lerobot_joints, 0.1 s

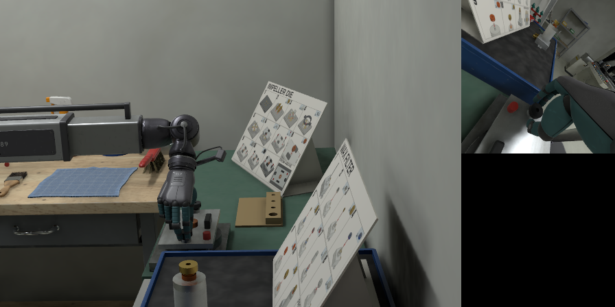R joints 31 89 143 -36 -96 101, 519 -414 990, 1 -1 -100, -69 -73 0, 36, tips 15 22 122, 24 73 123, 6 73 123, -8 31 78, -18 32 70. Torso joints 700. Base. Camera -135 -1651 1573, 51 81 -28, 84 -54 -4
{"j1.pos": 31.0, "j2.pos": 89.1, "j3.pos": 142.7, "j4.pos": -36.4, "j5.pos": -96.0, "j6.pos": 101.0, "grip.pos": 39, "thumb_x.pos": 14.8, "thumb_y.pos": 22.1, "thumb_z.pos": 121.9, "index_x.pos": 23.5, "index_y.pos": 72.7, "index_z.pos": 122.8, "middle_x.pos": 6.1, "middle_y.pos": 73.2, "middle_z.pos": 122.7, "ring_x.pos": -8.4, "ring_y.pos": 31.3, "ring_z.pos": 78.2, "little_x.pos": -17.8, "little_y.pos": 32.3, "little_z.pos": 69.8, "t1.pos": 699.8, "forward.pos": 0.0, "left.pos": 0.0, "turn_left.pos": 0.0}

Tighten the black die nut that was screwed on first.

{"j1.pos": 31.0, "j2.pos": 89.5, "j3.pos": 142.8, "j4.pos": -36.4, "j5.pos": -96.4, "j6.pos": 100.7, "grip.pos": 39, "thumb_x.pos": 14.4, "thumb_y.pos": 22.2, "thumb_z.pos": 121.9, "index_x.pos": 23.5, "index_y.pos": 72.6, "index_z.pos": 122.8, "middle_x.pos": 6.1, "middle_y.pos": 73.1, "middle_z.pos": 122.8, "ring_x.pos": -8.4, "ring_y.pos": 31.2, "ring_z.pos": 77.9, "little_x.pos": -17.8, "little_y.pos": 32.2, "little_z.pos": 71.2, "t1.pos": 699.8, "forward.pos": -0.1, "left.pos": 0.1, "turn_left.pos": 0.0}
